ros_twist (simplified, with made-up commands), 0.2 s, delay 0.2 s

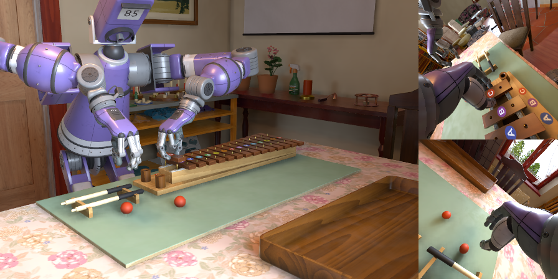R 560 -152 152, 0 0 -100, 96 26 0, 36, tips 15 22 125, 24 73 126, 6 73 126, -10 41 66. L 415 54 111, 0 0 -100, -19 98 0, 23, tips 16 -27 124, 24 -65 126, 6 -66 125, -10 -43 56. Base. Camera 1517 -529 448, -82 53 -23, 55 84 0

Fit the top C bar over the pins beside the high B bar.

right_twist: {linear: {x: 0.000, y: 0.000, z: 0.000}, angular: {x: 0.00, y: 0.00, z: 0.00}}
right_gripper: {position: 0.036}
right_thumb: {thumb_x: 0.000, thumb_y: 0.000, thumb_z: 0.000}
right_index: {index_x: 0.000, index_y: 0.000, index_z: 0.000}
right_middle: {middle_x: 0.000, middle_y: 0.000, middle_z: 0.000}
right_ring: {ring_x: 0.000, ring_y: 0.000, ring_z: 0.000}
left_twist: {linear: {x: 0.000, y: 0.002, z: -0.003}, angular: {x: 0.00, y: 0.00, z: 0.00}}
left_gripper: {position: 0.009}
left_thumb: {thumb_x: 0.000, thumb_y: 0.000, thumb_z: 0.000}
left_index: {index_x: 0.000, index_y: 0.000, index_z: 0.000}
left_middle: {middle_x: 0.000, middle_y: 0.000, middle_z: 0.000}
left_ring: {ring_x: 0.000, ring_y: 0.000, ring_z: 0.000}
cmd_vel: {linear: {x: 0.000, y: 0.000}, angular: {z: 0.00}}
